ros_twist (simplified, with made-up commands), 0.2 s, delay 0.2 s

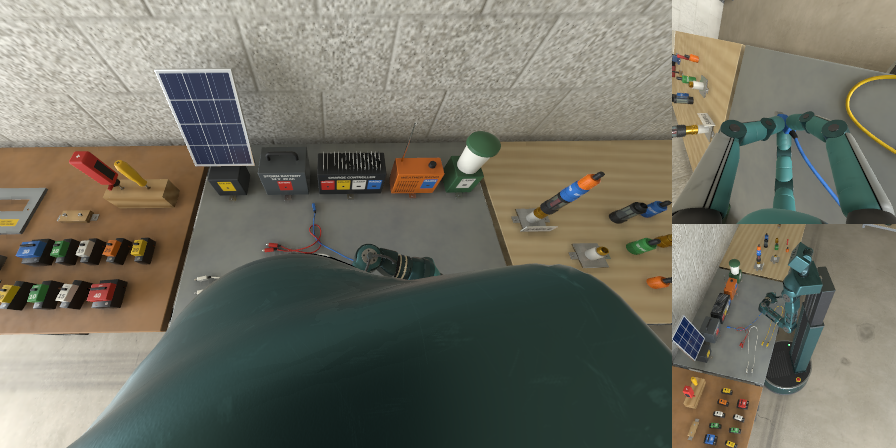R 91 -348 57, -45 -58 -68, 42 54 -73, 4, tips 0 -8 149, 11 6 150, -9 5 151. Base. Head -25 64. Camera 86 -26 752, 39 -18 -90, -42 -91 0

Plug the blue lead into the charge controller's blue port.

twist: {linear: {x: -0.026, y: -0.167, z: 0.016}, angular: {x: 0.02, y: -0.01, z: 0.09}}
gripper: {position: 0.011}
thumb: {thumb_x: 0.000, thumb_y: 0.000, thumb_z: 0.000}
index: {index_x: -0.005, index_y: 0.000, index_z: 0.000}
middle: {middle_x: 0.000, middle_y: 0.000, middle_z: 0.000}
cmd_vel: {linear: {x: 0.000, y: 0.000}, angular: {z: 0.00}}
head: {pan: 0.00, tilt: 0.00}
